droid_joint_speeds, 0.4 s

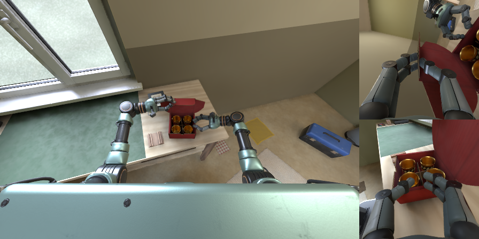R joints 10 10 78 76 -82 0, 506 -95 95, 15 90 -40, 99 -16 1, 18, tips 0 -18 145, 12 17 147, -12 17 147. L joints 14 4 83 89 -76 -72, 559 43 231, 26 -96 -4, -18 0 -98, 0, tips 0 7 145, 12 -8 147, -12 -7 146. Torso joints 749. Base. Head 0 57. Camera 127 6 737, 53 0 -84, 0 -100 0

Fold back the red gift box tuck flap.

[0.00, 0.00, 0.00, 0.00, 0.00, 0.00, 0.84, 0.000, 0.000, 0.000, 0.000, 0.000, 0.000, 0.000, 0.000, 0.000, -0.01, -0.01, -0.22, 0.25, 0.02, -0.96, 1.00, 0.000, 0.000, 0.000, 0.000, 0.000, 0.000, 0.000, 0.003, -0.001, 0.000, 0.000, 0.000, 0.000, 0.00, 0.00]
